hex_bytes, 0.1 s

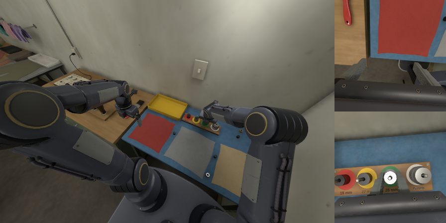R 279 644 475, 19 91 37, 89 0 -46, 27. L -204 514 381, 0 100 0, 88 0 -47, 110. Base. Camera 1541, 0 76 66, 100 0 0

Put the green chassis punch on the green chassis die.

800800800800800800A5B800800800800800800000800800800
